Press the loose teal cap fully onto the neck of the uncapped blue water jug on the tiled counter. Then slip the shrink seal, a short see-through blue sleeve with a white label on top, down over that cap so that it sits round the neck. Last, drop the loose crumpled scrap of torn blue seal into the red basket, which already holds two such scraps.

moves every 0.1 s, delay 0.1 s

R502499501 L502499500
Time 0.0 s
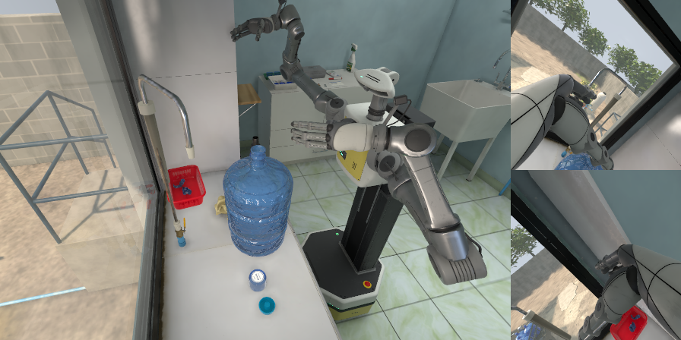C538 R488564565451533419415502553104t509490633i525612635m507613635r489613631e550623638 L537585407446523581584512553103t509510633i525388635m507387635r489387631e626652350

Li499500500m500502500
Li497500500m499521498r499511501
R501499500 L501499501i494500500m498547484r499545493
Li493500500m500557458r500563468
Lm501540455r501552444
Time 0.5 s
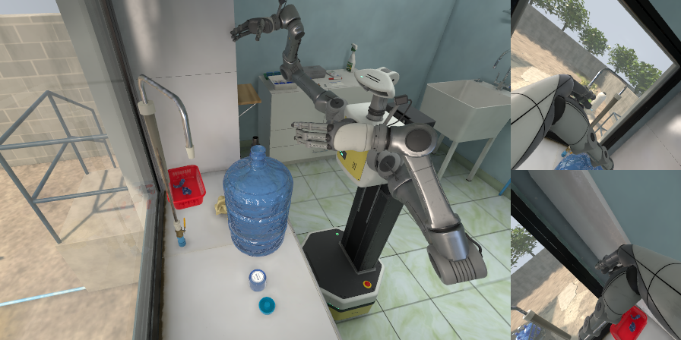C538 R488564565451533420415502553104t509490633i525612635m507613635r489613631e550623638 L537585407446523581584512553093t509510633i522388635m505413631r488406632e626651350

Lm502516469r502523451
R502500501 Lm501504488
Lm500501493r500499492
Lt500498501i499501500m500500495
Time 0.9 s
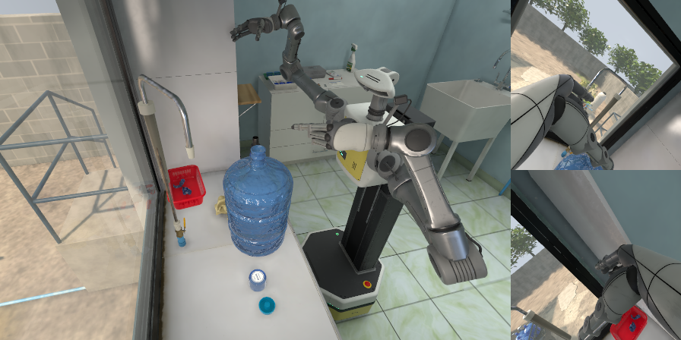C538 R488564565451533420415502553104t509490633i525612635m507613635r489613631e550623638 L537585407446523581584512553072t509510633i517389635m507453585r489457574e626651350

L501504500499500500500t501494501i500504501
L500510498497501500500i500504500
L497521495493503499500t501492500
L495533493488504498500t501494500
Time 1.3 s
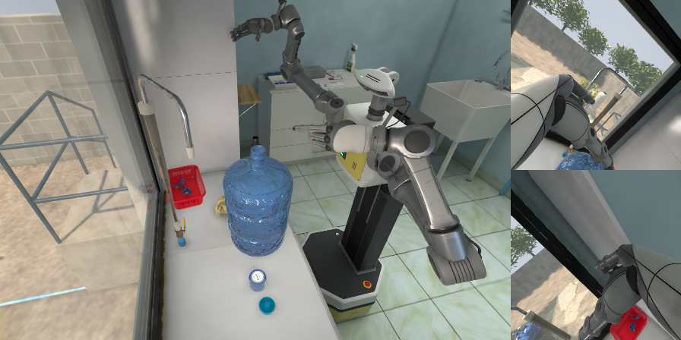C538 R488564566451533419415502553104t509490633i525612635m507613635r489613631e550623638 L537587407446525581584513553065t509506634i517396637m507453581r489456571e626653350

L493544491485504497500
L492549490484505497500t500501499
L492552489483506497500t500501500i500493498
L492552489482506497500t500486501i500507501m500500498r500500498
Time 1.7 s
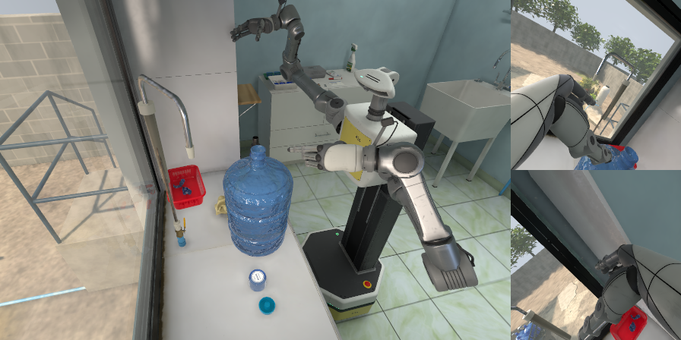C538 R488564565451533419415502553104t509490633i525612635m507613635r489613631e550623638 L534604403452541577588519544057t510500634i517399637m507453581r489456571e626662351

L492552490482506497500t500499500i499493498m500500499r501500500
L491552490482505497500i500494498
L491552490483505497500m500500501r500500501
L491553490483505497500i500496498
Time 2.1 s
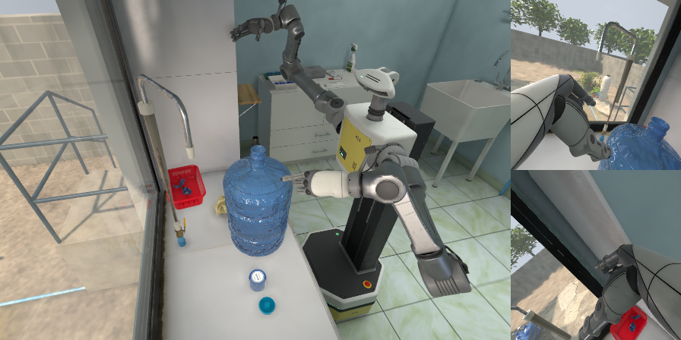C538 R488564565451533419415502553104t509490633i525612635m507613635r489613631e550623638 L530627398460561568592525531055t511497634i516398637m507453579r490456571e628672352

L491553490483506497500
L491553490482506497500
L491553490482505497500t500495500i500496499e502514504
L491554491483505497500t501476500i501516502m500500498r500500498
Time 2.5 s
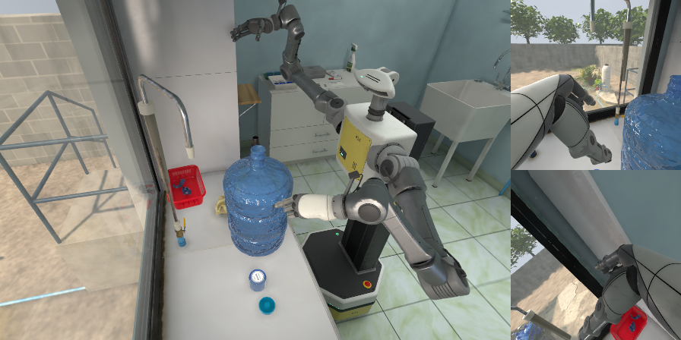C538 R488564565451533420415502553104t509490633i525612635m507613635r489613631e550623638 L526650393468578554595528517057t510499634i516399637m507453580r489456571e631678354

L491554491483505497500t503458495i502536500m500500496r500500497
L491554490483505497500t499508499i500490497m500500501r500500501
L491554490483505497500i499476496m500500502r500500502
L490554491483505497500t496525501i499477497
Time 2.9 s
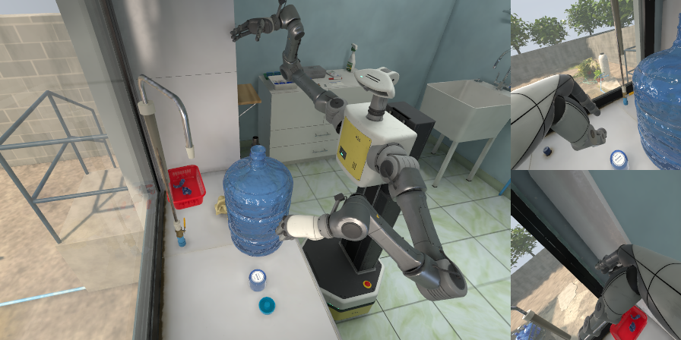C538 R488564565451533420415502553104t509490633i525612635m507613635r489613631e550623638 L522673388475590536597526503017t515472633i518424639m507453578r489456570e632684355

L490554491483505497500t503481500i500521497
L491554491483505497500t504478500i499519498
L491554490483505498500t502486499
L491555491483505498500t500503499i500495498
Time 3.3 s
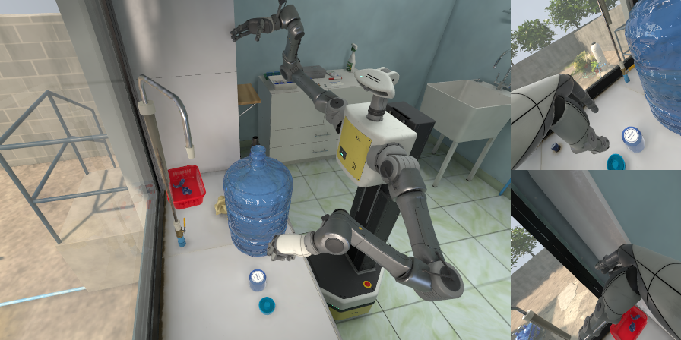C538 R488564565450533420415502553104t509490633i525612635m507613635r489613631e550623638 L518696384481597516597521490024t514478635i517422637m507453580r489456571e631688357

L491555491483505498500t499509500i500492499
L491555491482505497500t498510500i500489500
L491552491483504498500t498511500i500489500
L491548492485504498500t498511500i500489500
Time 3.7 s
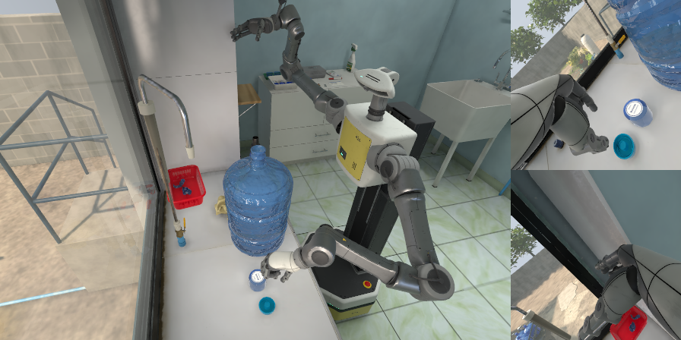C538 R488564565450533420415502553104t509490633i525612635m507613635r489613631e550623638 L514720379485599493597513478034t513484634i516414635m507453580r489456571e629694360

L493539494488504499500t498511500i500490500
L495527496491503499500t499509500i500492500
L498514498495501500500i500495500
L500504499
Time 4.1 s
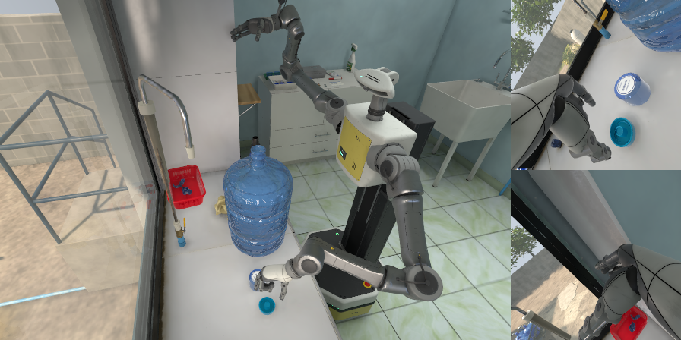C538 R488564565451533420415502553104t509490633i525612635m507613635r489613631e550623638 L511736375487596477595506471054t511498634i516401636m507453580r489456571e626701363

L501500500
hold
hold
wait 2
L502498500
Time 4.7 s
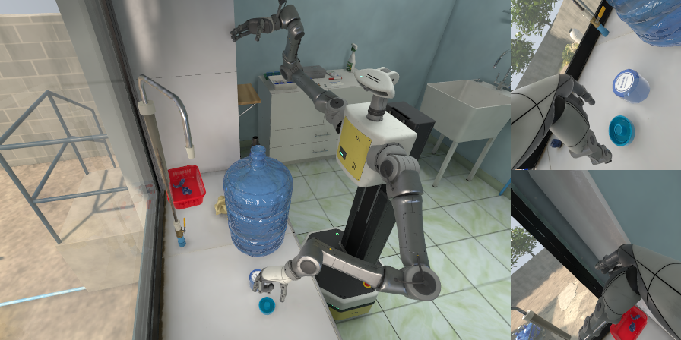C538 R488564566451533420415502553104t509490633i525612635m507613635r489613631e550623638 L510738375487596475595506471058t510500634i516398636m507453580r489456571e626702364

hold
hold
hold
L499506499499500500500
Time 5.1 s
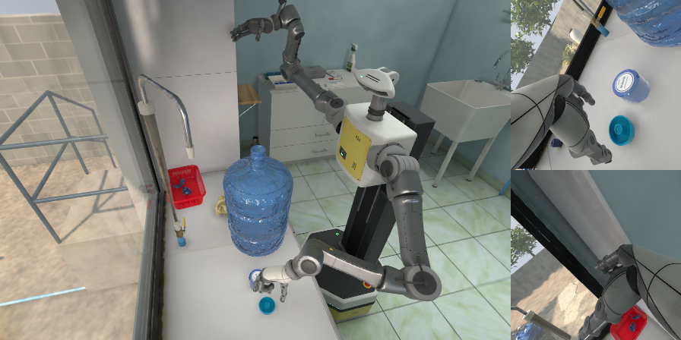C538 R488564566451533419415502553104t509490633i525612635m507613635r489613631e550623638 L511738375487596476595506471058t510500634i516398636m507453580r489456571e627701363

L498514497
L496525496
L496531495
L497532496
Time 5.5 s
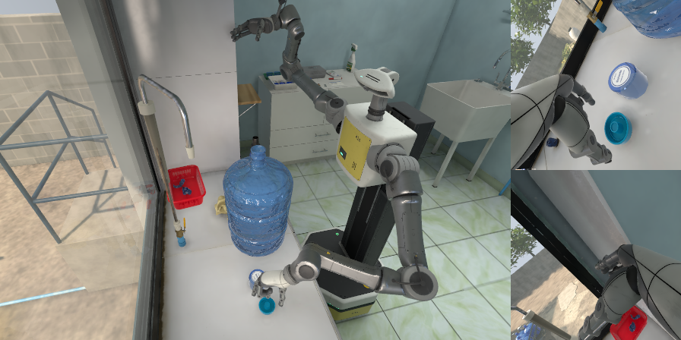C538 R488564566451533419415502553104t509490633i525612635m507613635r489613631e550623638 L509745374487596475595505471058t510500634i516398636m507453580r489456571e626704365

L499526498
L500519500
L501512500
L501506500
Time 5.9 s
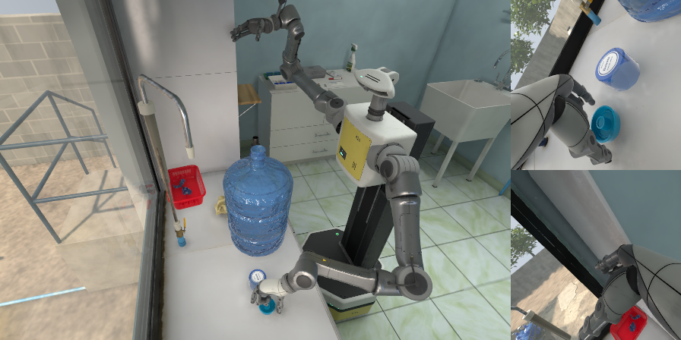C538 R488564565451533420415502553104t509490633i525612635m507613635r489613631e550623638 L508755372487596475595505471058t510500634i516398636m507453580r489456571e626709368

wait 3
Lt500498500i500503500
Lt501496500i500504500
Li500504500
Lt501497500i500504500
Lt501497500i500504500
Lt501496500i500504500
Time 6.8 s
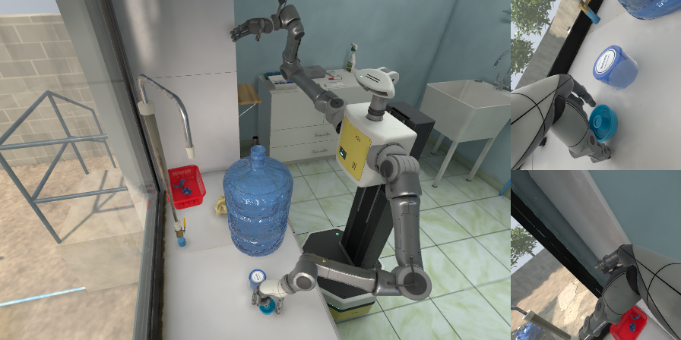C538 R488564566451533420415502553104t509490633i525612635m507613635r489613631e550623638 L508756372487596475595505471049t511495634i516405636m507453580r489456571e626710369

Li500504500
Lt501496500i500505500
Lt501496500i500505500
Li500505500
Lt501497500i500505500
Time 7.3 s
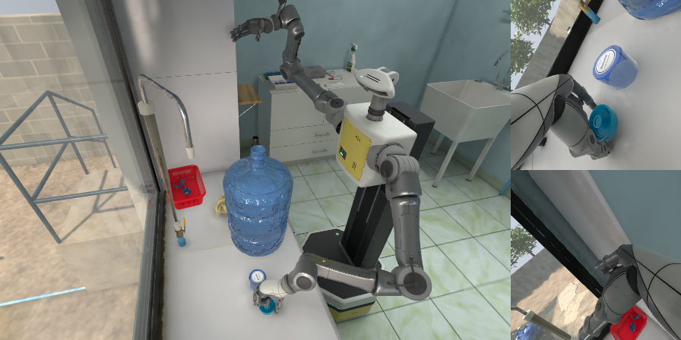C538 R488564566451533419415502553104t509490633i525612635m507613635r489613631e550623638 L508756372487596475595505471041t512490634i516411636m507453580r489456571e626710369

Li500505500
Lt500498500i500505500
Lt500497500
Lt500489499i501511498m500500497r500500497
Lt501481498i502518497
Lt501480498i502518497m500500496r500500497
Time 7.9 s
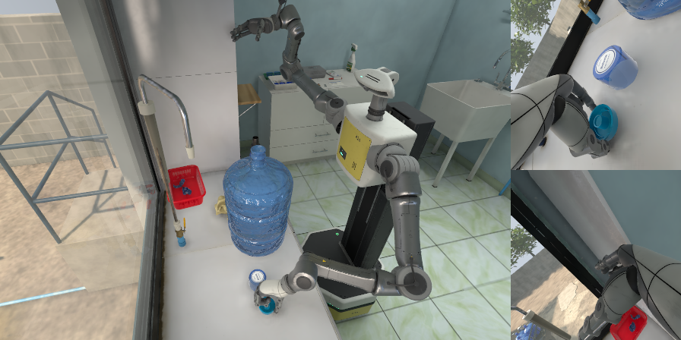C538 R488564566451533419415502553104t509490633i525612635m507613635r489613631e550623638 L508756372487596475595505471037t512488634i516416635m507453579r489456571e626710369

Lt501479497i502520496m500500497r500500497
Lt501479497m500500497r500500497
Lt501479497m500500497r500500497
Lt501479497m500500497r500499497
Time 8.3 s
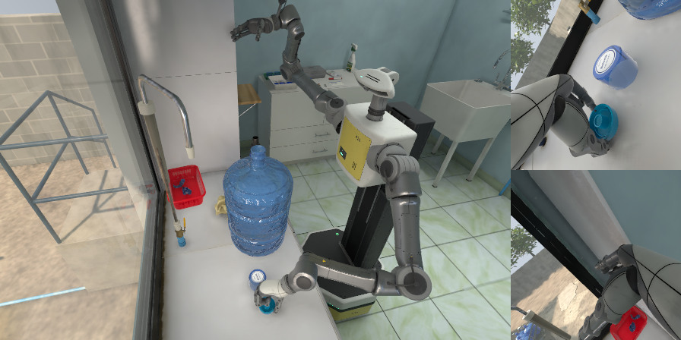C538 R488564566451533419415502553104t509490633i525612635m507613635r489613631e550623638 L508756372487596475595505471035t513487634i517417635m507453575r489456566e626710369

R502500497t500503501i500497501m500497500r500497500 L501496500t501479497m500500497r500499497
R502501491499499499500t501505501i500495501m500495500r500495500 L502491500t501479497m500500497r500499497e499499499
R504503480499498498500i500496500m500495500r500495500 L504482499t501479497m500500497r500499497e501495496
R505507468499497498500t501504500i500497500m500495500r500495500 L506472498501500500500t501479497m500499497
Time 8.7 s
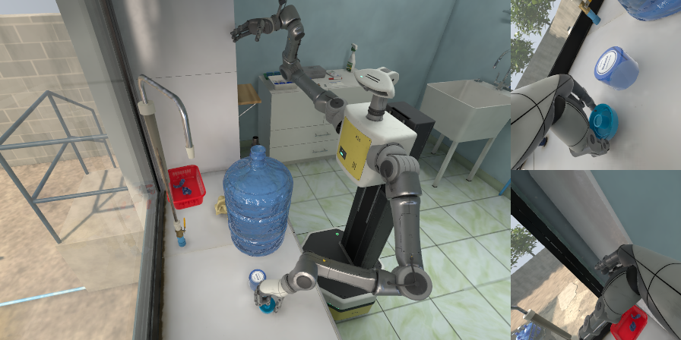C538 R488565564451533419415502552100t509493634i525609636m507610635r489610631e549623638 L509755372487596475595505471035t513486634i517417635m507453571r489455563e626709369

R506509457498496497500t501503500i500497500m500495500r500495500 L507461498503500502500t501479497r500499499
R506511451497496496500t501503500i500496500m500496500 L508453501507500504500t501479497m500499499
R507511448497495495500t500504500i500498500m500499500 L508449504511499506500t501479497
R508512447498495495500t500518501i500491501m500495500 L507446507514499508500t501479497
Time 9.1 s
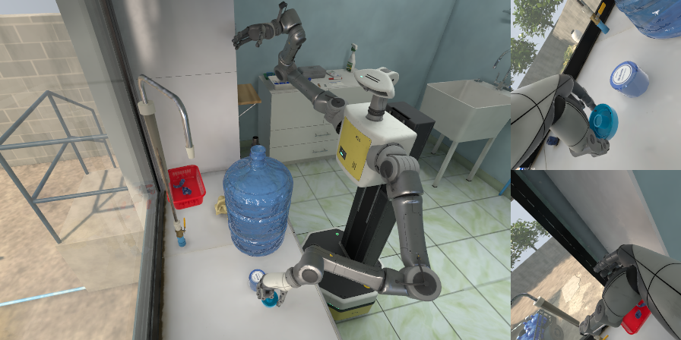C538 R490568548456532416413507548090t510498634i525604636m506604635r489604631e541622631 L511740372484596479595509471036t513486634i517417635m507452568r489454561e629703364

R508512447498495496500t500500499i500499500m500499500 L506444509516500510500t501479497
R507512448497495496500t500507500i500496500m500497500 L506443509517500511500t501479497
R507511448497495495500t499491499i500504499m500502500 L506444510518500510500t501479497
R507512448497495495500 L506445510518500510500t501479497e510492497
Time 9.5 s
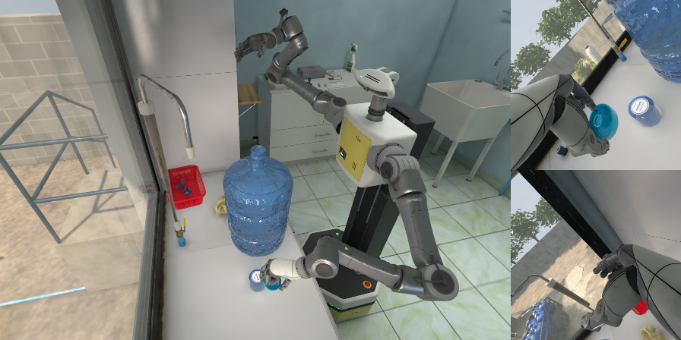C538 R493574526464532412411515542079t511505634i525600636m506601635r489604631e529620618 L513718376472596499593527476036t513486634i517417635m507452568r489454561e636695360

R507512448497495496500 L506445510518499510500t501479497e508497499
R507512448497495496500 L506445510518499510500t501479497e506499500
R506512449496494496500 L505445511517500510500t501479497e504500500
R506513449495493496500 L505445511517500511500t501479497
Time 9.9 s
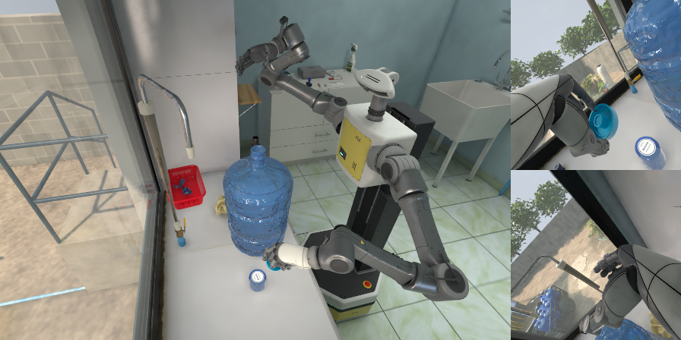C538 R495579503472531409409522536087t510499634i525602635m506603635r489604631e520618603 L515696381459589522588545486036t513486634i517417635m507452568r489454561e640693359

R505516450494492496500 L505446511517500511500t501479497
R505518451492490496500 L504446512517500510500t501479497
R504520452490488497500 L502446513517501510500t501479497
R503521453488487497500 L500446514517501511500t501479497
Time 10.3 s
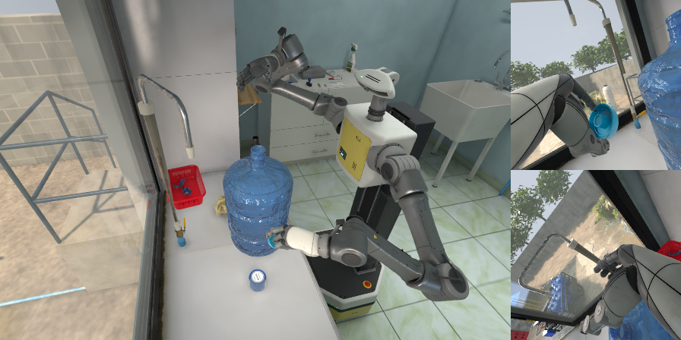C538 R498585481484524404407530523087t510499634i525602635m506603635r489604631e512623588 L516673386447574541581559498036t513486634i517417635m507452568r489454561e640693360

R503521453488487497500e486540470 L499447514517501511500t501479497
R504522452488487497500e489540468 L499447514517502511500t501479497
R504522451488487497500e491544465 L500448514517502511500t501479497
R504522451487486497500e494547464 L500447514517501511500t501479497
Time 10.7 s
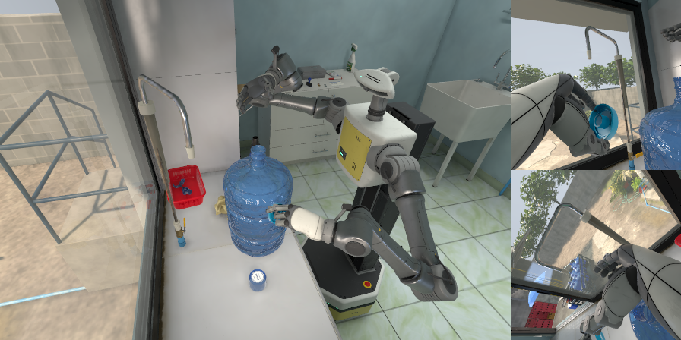C538 R499593460503510401407536501087t510499634i525602635m506603635r489604631e506637575 L515651392439554557572569512036t513486634i517417635m507452568r489454561e633696360

R503522451487487497500 L499447514517501510500t501479497
R503522451488487497500 L498447516517502511500t501479497
R503521453488487497500 L499450515516501511500t501479497
R503519457489488497500 L499453514515501510500t501479497e453514516
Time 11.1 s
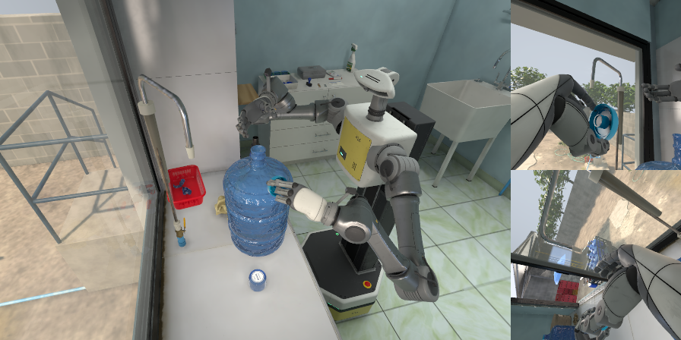C538 R502602439522493403411538477087t510499634i525602635m506603635r489604631e505655559 L514628397434530569562573528036t513486634i517417635m507452568r489454561e621699362

R502515466491491497500 L499462512512501508500t501479497e458511516
R502510478493494498500 L499473510509501506500t501479497e468507513
R501505489 L501484507505500504500t501479497
R501502497498499500500 Lt501479497
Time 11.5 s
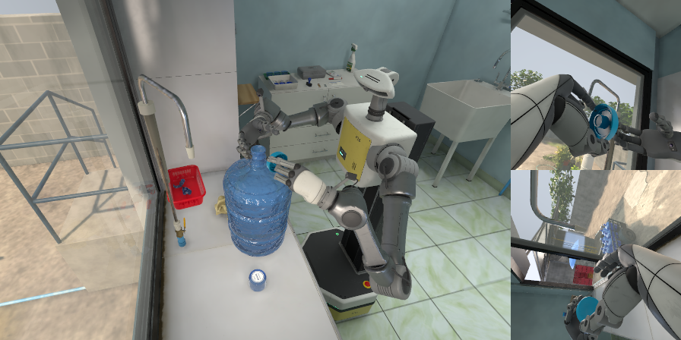C538 R503608424535480409417538460087t510499634i525602635m506603635r489604631e507667547 L514612402433510573555574540036t513486634i517417635m507452568r489454561e606702368

Lt501479497
Lt501479497
Lt501479497
Lt501479497
Lt501479497
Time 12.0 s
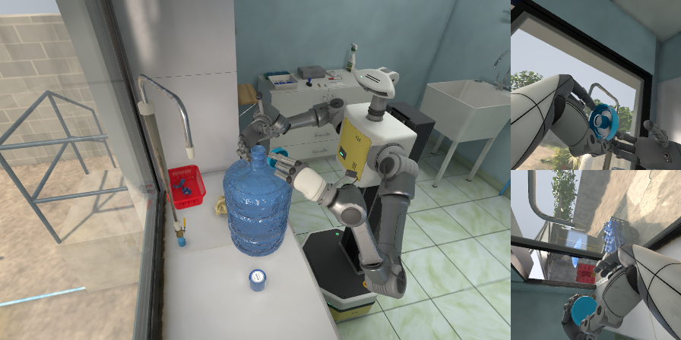C538 R503609423536479409417537458087t510499634i525602635m506603635r489604631e508668546 L514610402433508573553574541036t513486634i517417635m507452568r489454561e604703369

R502498503 L501499503t501479497
Lt501479497
Lt501479497
Lt501479497
Lt501479497
R501498501 Lt501479497
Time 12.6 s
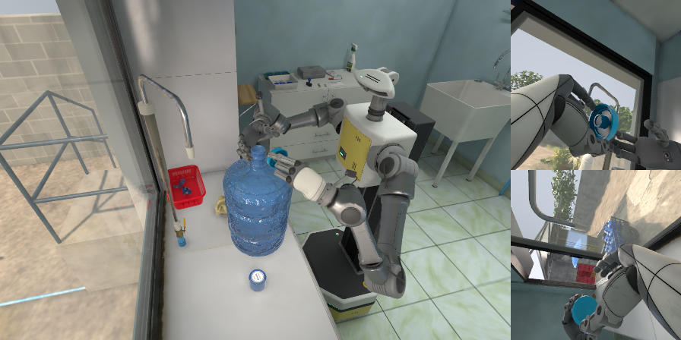C538 R503608423536479409417537458087t510499634i525602635m506603635r489604631e507668546 L514611403432508573553574541036t513486634i517417635m507452568r489454561e604703369

R505499495 Lt501479497
R509499488 Lt501479497
R513500478e504498479 Lt501479497
R516501473 Lt501479497
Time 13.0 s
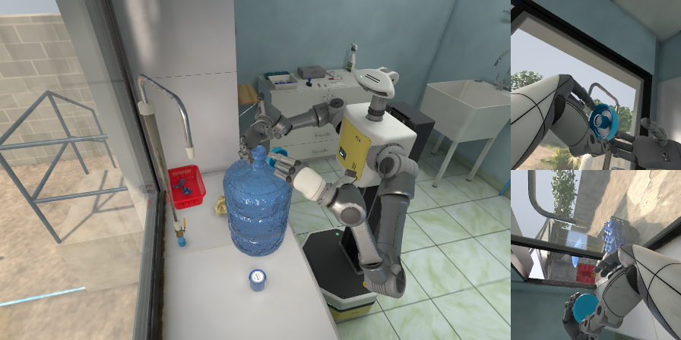C538 R505608419536478409417537458087t510499634i525602635m506603635r489604631e508668543 L514610403432508573553574541036t513486634i517417635m507452568r489454561e604703369

R517501474 Lt501479497
R514501479 Lt501479497
R510500485 L501498503t501479497
R507500491 Lt501479497
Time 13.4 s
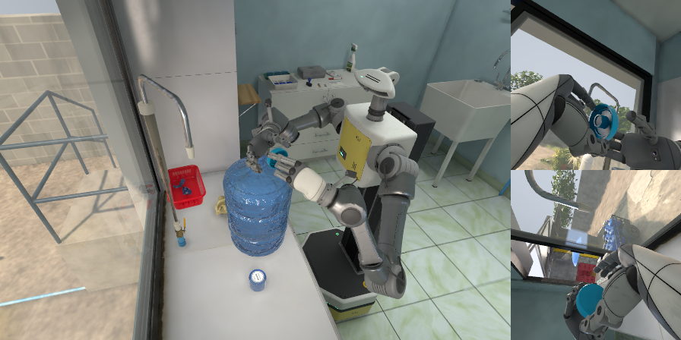C538 R510609408536479409417537458087t510499634i525602635m506603635r489604631e510668533 L514611402432508573553574541036t513486634i517417635m507452568r489454561e604703369

R505499496 Lt501479497
R502499500 Lt501479497
Lt501479497
Lt500479497
Rt500501500i500499500m500498500r500498500 Lt500479497
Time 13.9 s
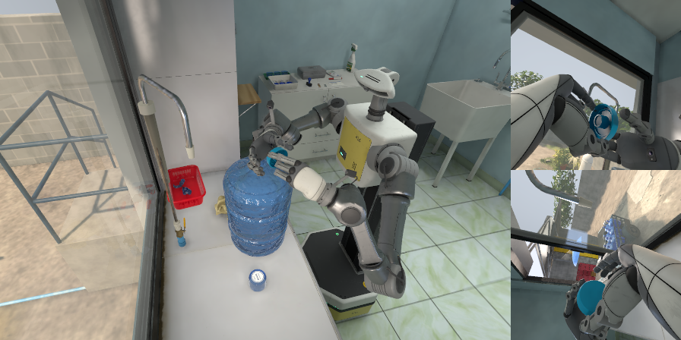C538 R512609406536479409417537458087t510499634i525602635m506603635r489603631e512668530 L514610403432508573553574541036t513486634i517417635m507452568r489454561e604703369

Rt501504500i500495500m500495500r500495500 Lt500479497
Rm500495500r500495500 Lt500479497
Rt501504500i500495500m500495500r500495500 Lt500479497
Rt501504500i500495500m500495500r500495500 Lt500479497
Rt501504500i500495500m500495500r500495500 Lt500479497
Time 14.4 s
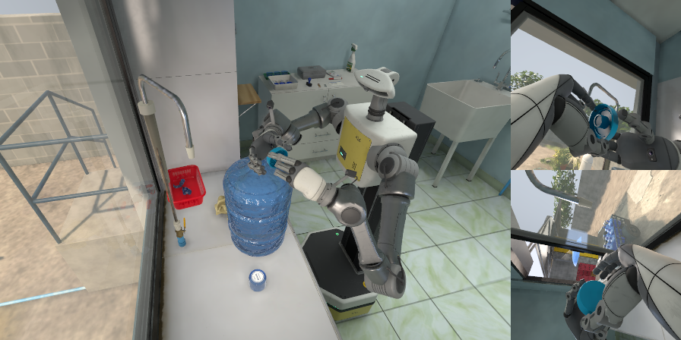C538 R512609406536479409417537458076t511504634i525597635m506596635r489597631e512668530 L514610403432508573553574541036t513486634i517417635m507452568r489454561e604703369

Rt501504500i500495500m500495500r500495500 Lt500479497
Rt501505500i500495500m500495500r500495500 Lt500479497
Rt501505500i500495500m500495500r500495500 Lt500479497
Rt500500501i500495500m500495500r500495500 Lt500479497
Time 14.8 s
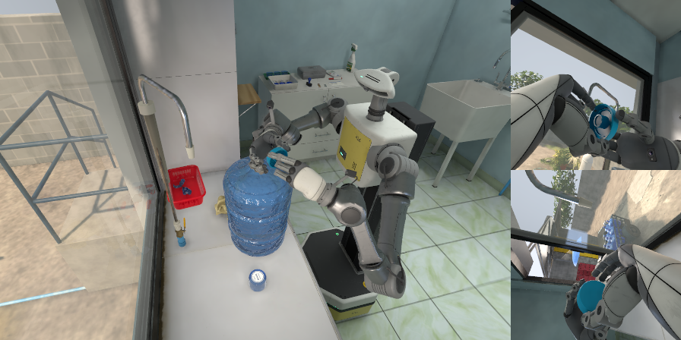C538 R512609406536479409417537458065t512509634i525590635m506590635r489591631e512668530 L514610403432508573553574541036t513486634i516417635m507452568r489454561e604703369

Rt500499500i500495500m500495500r500495500 Lt500479497
Ri500495500m500495500r500495500 Lt500479497
Rt500499500i500495500m500495500r500495500 Lt500479497
Rt500499500i500495500m500495500r500495500 Lt500479497
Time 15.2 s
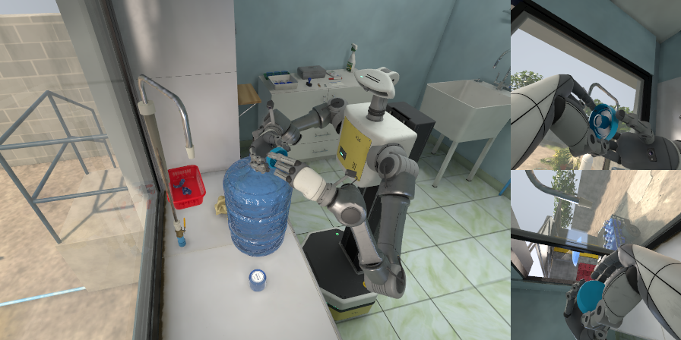C538 R512609406536479409417537458060t512508634i525583635m506584635r489584631e512668530 L514610403432508573553574541036t513487634i516417635m507452568r489454561e604703369

Ri500495500m501500500r500495500 Lt500479497
Ri500495500m500501500r500495500 Lt500479497
Rt500509500i500496499m500497499r500495500 Lt500479497
Rt502528497i499486497m500491498 Lt500479497
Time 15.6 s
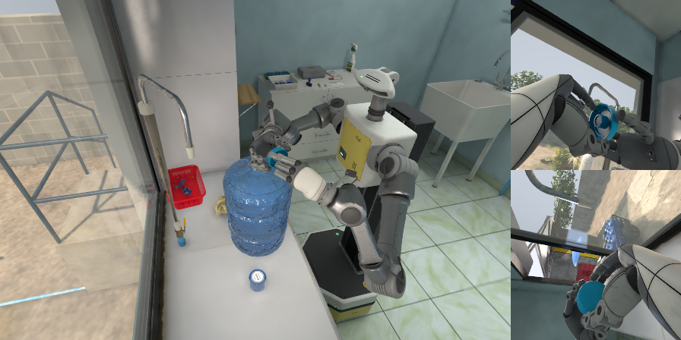C538 R511609406536479409417537458058t511507634i525579636m507583636r489578631e512668530 L514610403433508573553574541036t512487634i517417635m507452568r489454561e604703369

Rt504545490i498477493m500486496 Lt500479497
Rt504549487i497474491m499485495r500493498 Lt500479497
Rt505549486i497470491m499481495r500492498 Lt500479497
Rt505549486m500480495 Lt500479497
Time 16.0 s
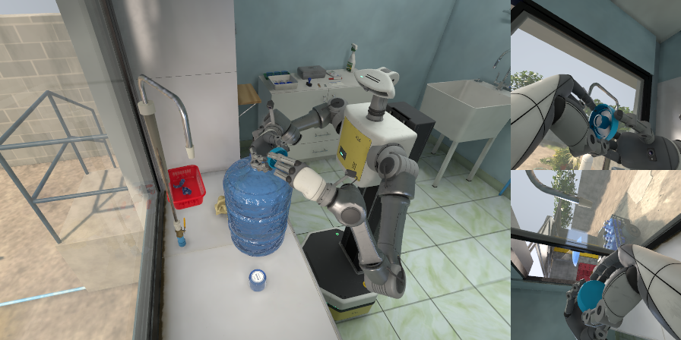C538 R512609406536479409417537458053t512511634i525578635m506582635r489576631e512668530 L514610403433508573553574541036t512487634i516417635m507452568r489454561e604703369

Rt504549486m500481495 Lt500479497
Rt505550485 Lt500479497
Rt505550485i496472490 Lt500479497
Rt505550485 Lt500484498i501515498
Rt504550485 Lt500495500i501505500
Rt504550485 Lt500501500i500499500
Rt504550485
Rt504550485 Li500499500
Rt504550485 Lt500501500
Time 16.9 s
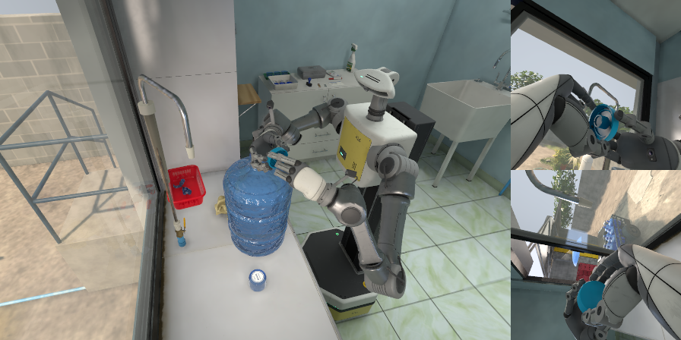C538 R511609406536479409417537458052t512511634i526577636m506581636r488575631e512668530 L514610403432508573553574541040t512489634i516415635m507452568r489454561e604703369

Rt504550485 Lt500502500i500497500
Rt504550485 Lt499506500i500492500m500501504r500501503
Rt504550485 Lt499508500i500488500m500501506r500502506
Rt504550485 Lt499510500i500488500m500500506r500503507
Rt504550485 Lt499509500i500489500m500500507r500501506
Rt504550485 Lt499505500m500500506r500500504
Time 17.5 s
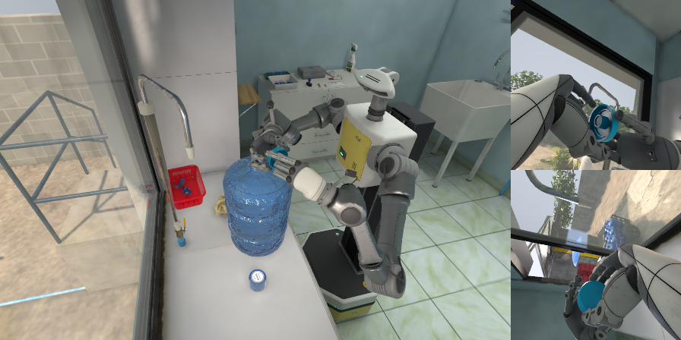C538 R512609406536479409417537458052t512511634i526577636m506581636r488575631e512668530 L514610403432508573553574541053t511498634i516403636m507453573r489456566e604703369

Rt504550485 Lt500501500i500497500r500500503
Rt504550485 Lt500499500m500500502
Rt503550485
Rt503550485
Rt503550485
Rt503550485
Rt503550485 L502499500
